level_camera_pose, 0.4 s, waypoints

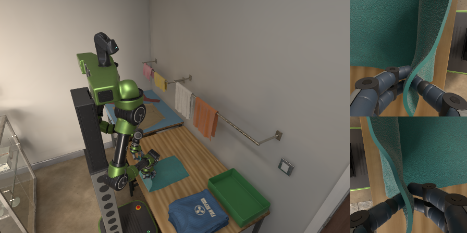R -153 1217 1062, 14 96 26, 85 -25 47, 0, tips 0 -7 141, 12 7 144, -12 8 144. L -252 1217 1242, 30 95 -2, -85 25 -47, 0, tips 0 6 145, 12 -3 146, -12 -5 147. Base. Camera 1349, 1 54 84, 100 -3 0
R462804516514596526585475547000t500500500i500500500m500500500 L437804561530595498415525453000t500500500i500500500m500500500 B500500500

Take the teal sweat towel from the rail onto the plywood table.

R475820523497599516587495548000t500524485i500480489m500480490 L451820568512599488412505452000t500465475i500525484m500529482
